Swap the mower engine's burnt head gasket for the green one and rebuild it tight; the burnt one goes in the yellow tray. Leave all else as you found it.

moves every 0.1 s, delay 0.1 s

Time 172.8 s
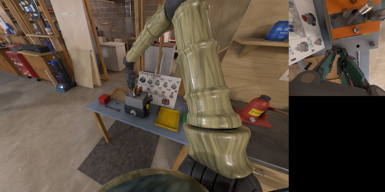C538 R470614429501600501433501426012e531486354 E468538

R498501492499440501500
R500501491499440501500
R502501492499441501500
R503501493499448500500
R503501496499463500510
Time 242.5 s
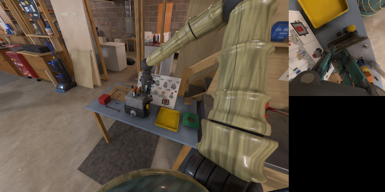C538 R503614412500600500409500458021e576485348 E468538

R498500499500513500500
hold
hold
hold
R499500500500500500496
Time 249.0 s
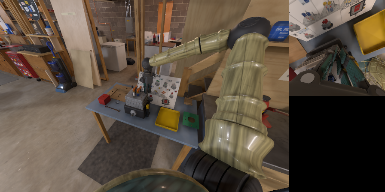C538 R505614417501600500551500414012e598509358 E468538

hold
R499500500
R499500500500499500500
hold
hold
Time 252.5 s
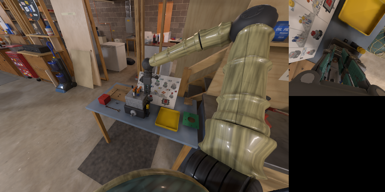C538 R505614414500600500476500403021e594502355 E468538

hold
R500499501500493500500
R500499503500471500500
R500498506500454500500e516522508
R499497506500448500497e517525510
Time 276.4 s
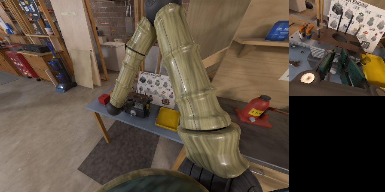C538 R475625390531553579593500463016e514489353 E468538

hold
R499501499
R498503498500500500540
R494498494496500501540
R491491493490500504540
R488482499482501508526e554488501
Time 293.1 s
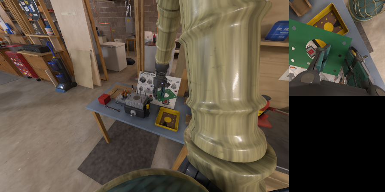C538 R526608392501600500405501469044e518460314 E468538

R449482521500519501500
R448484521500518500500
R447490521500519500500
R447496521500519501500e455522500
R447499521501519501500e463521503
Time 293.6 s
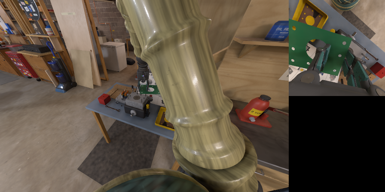C538 R494600405501600500400501508044e492467310 E468538

R448500521501519500500e478517508
R456505518500517500500e492512514
R466511514500513501500e494511515
R481509509501507501500e496507509
Re499502502
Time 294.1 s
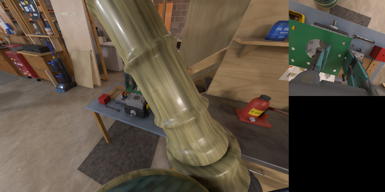C538 R470603414501600499407501537044e479477315 E468538

hold
hold
hold
hold
hold
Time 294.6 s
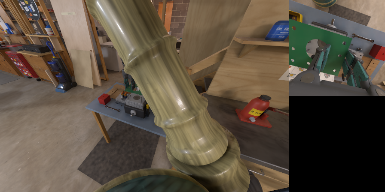C538 R470603414500600500407500538044e479477315 E468538

R501500500
hold
hold
hold
hold
hold
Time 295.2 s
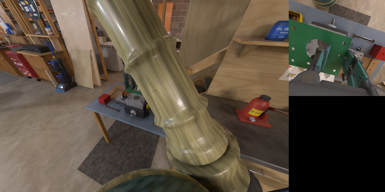C538 R470603414500600500407500538044e479477316 E468538

R499500499e504498502
R499502499499501500500e508497505
R500504500e509498506
R500505500500500500500e507499505
R500505500e503500503
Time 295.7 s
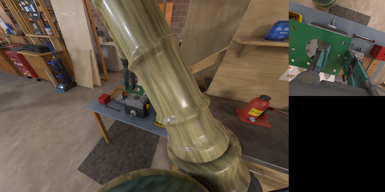C538 R470605414500600499408501538044e481476318 E468538

R500504499e500501502
R499505499e499502502
R499505500e499502503
R500505500
R500505500
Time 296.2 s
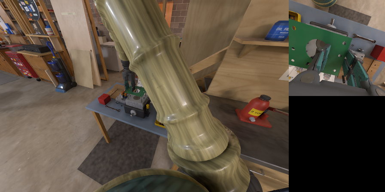C538 R470607414500600500408501538044e482477319 E468538

R500505500
R500505500
R500505500
R500505499
R500504499
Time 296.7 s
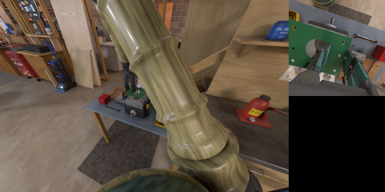C538 R470611414500600500408500538044e482478321 E468538

R500504500
R500505500
R500506500
R500500500
hold
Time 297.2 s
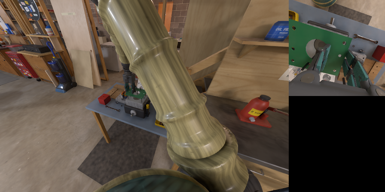C538 R470612414500600499408501538044e482479322 E468538

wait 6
R501500501
R500501500
hold
R499501499
hold
R500501499
hold
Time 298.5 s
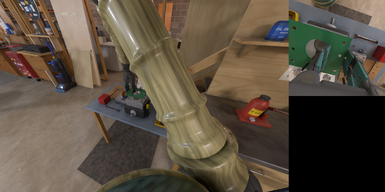C538 R470612414500600499407501538044e482479322 E468538

R501500500
R501500501
hold
R499501501
hold
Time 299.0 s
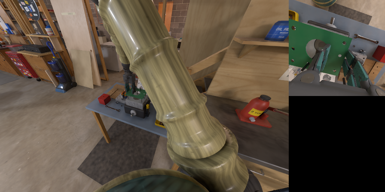C538 R470613414500600500408500538044e482479322 E468538

R499501500
hold
R500501500
hold
hold
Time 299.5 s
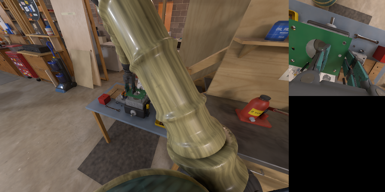C538 R470613414500600500408500538044e482479322 E468538

hold
R500502500
R500505500
R500506500
R500505500
R500505500
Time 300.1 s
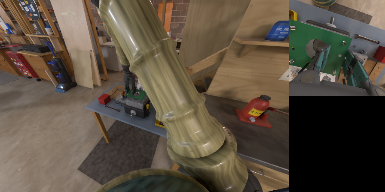C538 R470615414500600500408500538044e482480323 E468538

R500505500
R499505500
R499505500
R500505500
R500505500
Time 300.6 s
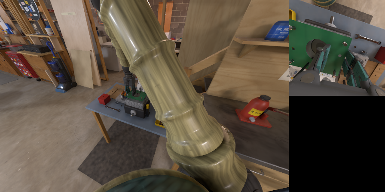C538 R470618414500600500407500538044e481481325 E468538

R500505500
R500505500
R500505500
R500506500
R500506500
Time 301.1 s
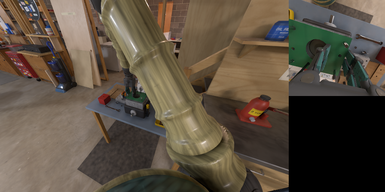C538 R470621414500600500408500538044e481482326 E468538

R499505500
R500500500
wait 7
R499500501
R499501501
R499501500
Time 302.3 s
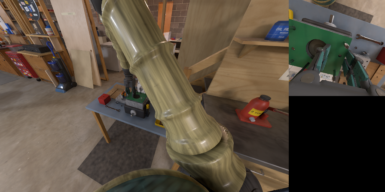C538 R470622414500600500408501538044e481483327 E468538

hold
R499501499
hold
R500501499
hold
R501501500
R500501501
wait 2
R499501500
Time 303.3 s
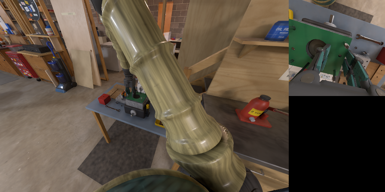C538 R470622414500600500408500538044e481483327 E468538

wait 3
R500502500
hold
R499502499
R499502500
hold
R499502501
R500502501
hold
R501502500
hold
hold
R500502499
R500502498
hold
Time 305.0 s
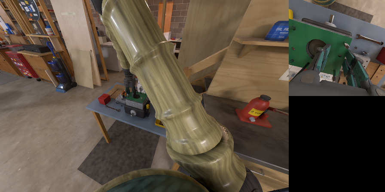C538 R470622414500600500408500538044e481483327 E468538

R499502499
hold
hold
R500501499
R500502499
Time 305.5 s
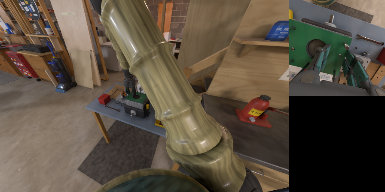C538 R470623414500600500407501538044e481483327 E468538

hold
R500502500
hold
R500502499501500499500
hold
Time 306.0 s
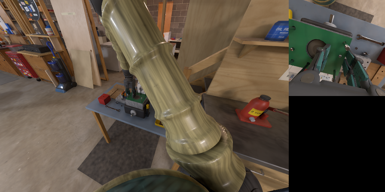C538 R470624414501600500407501538044e481483327 E468538

R500503500
R500503500
R500503500500500500500
R500502499500500500500
R500502499499500500500
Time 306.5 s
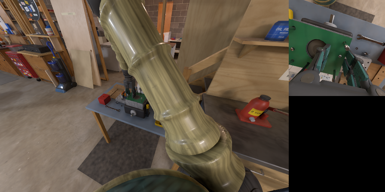C538 R470624414502600500407502538044e479484327 E468538

hold
R500500500501500500500
hold
R500500500500500500500
hold
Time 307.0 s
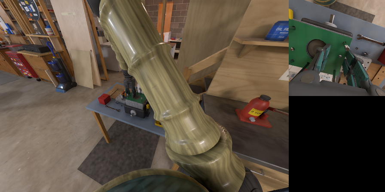C538 R470624414502600500407502538044e479484327 E468538

hold
hold
R500500500500500500510
R500500500500500500509
hold
hold
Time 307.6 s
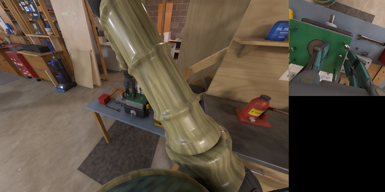C538 R470624414502600499407502538053e479484327 E468538

R500497499
R500481499
R500464500
R500455499
R499457501500498500482
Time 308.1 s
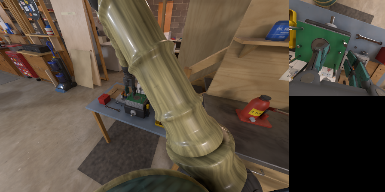C538 R470616414502600500407502538054e481480323 E468538

R494467511500488500500
R490478521500476500500
R486493530499465500500
R483505535499458500500
R481516537500456501500e519520542
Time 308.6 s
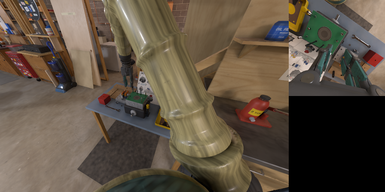C538 R467600420502600500401502513036e489476325 E468538

R481523536500456501500
R482529535501456501500
R482534535501456501500
R482540535500456501500
R483540533500459501500
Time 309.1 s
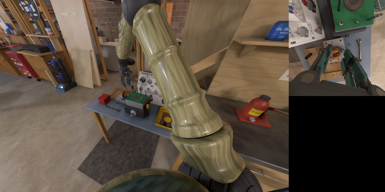C538 R456613442501600500430501429036e498492349 E468538

R490526520501475501500
R497508506
R498498498
R499498497501500500500
R499503499500499500484
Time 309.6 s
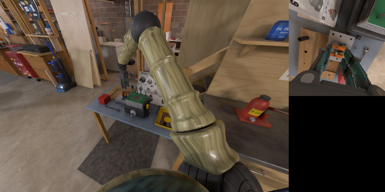C538 R451624451500600500462500407036e501504361 E468538

R499512500500499500500
R499518498500499500500
R498519497500499500500
R499517499
R500516499
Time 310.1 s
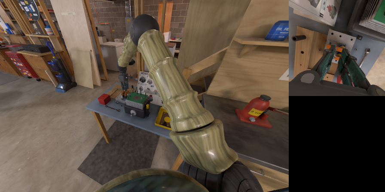C538 R451631450500600500464500407020e500507362 E468538

R500514499
R500508500
R500502500500500500480
hold
hold
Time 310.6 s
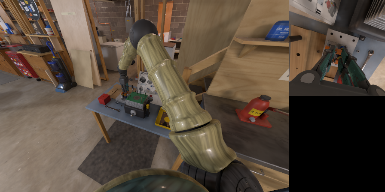C538 R451637450500600500464500407020e499510364 E468538

hold
hold
hold
R499485498
R499471498
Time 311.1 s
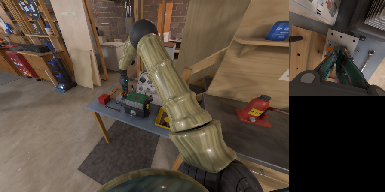C538 R451637451500600500464501407005e499510364 E468538

R499459499
R499452499
R499455499
R500459499
R501458498
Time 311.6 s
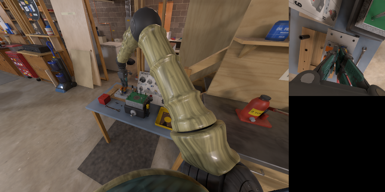C538 R451619450501600500464501407005e501502359 E468538

R502453496
R504448494
R506447492
R508447490
R511449487e513474480
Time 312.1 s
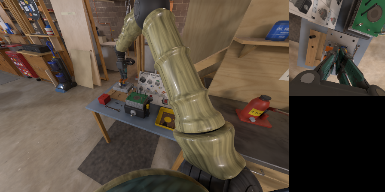C538 R453596448501600500464501407005e506490351 E468538

R517455481e517472477
R523463473e522469474
R529473468499501501500e526470473
R532481465e528471473
R533489464e529474473
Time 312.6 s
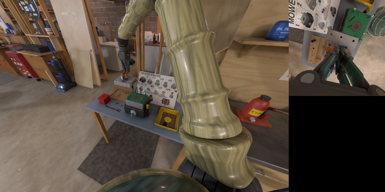C538 R462577439501600501464501407005e516475337 E468538

R534492463499501501500e529476473
R534494462e529479473
R533495463e527482474
R527500469499500501500e522487481
R519504478
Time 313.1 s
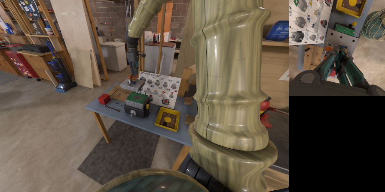C538 R482574417501600500463500407005e530462322 E468538

R509503489
hold
hold
hold
R500495499499500501500
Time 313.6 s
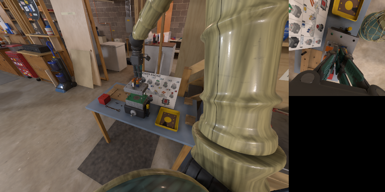C538 R487577412500600499463499407005e534460318 E468538

hold
hold
R500496499
R500497499500500501500
R500499499
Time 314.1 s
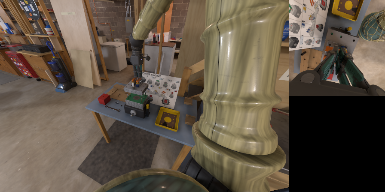C538 R487577412500600498463499407005e534460319 E468538

R500501499
R500501499
R499500499
R499500499
R500500499
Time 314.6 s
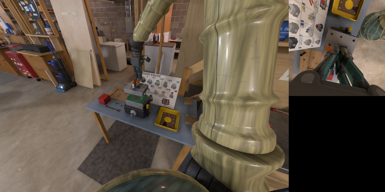C538 R487580412500600498463499407005e534460320 E468538

R500500498
R500500498
R500501498
R500501499
R500500499
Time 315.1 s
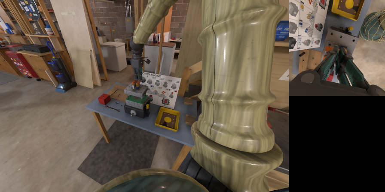C538 R487583412500600499463499407005e534461321 E468538

R500500499
R499500499
R499500499
R500501499
R500495498
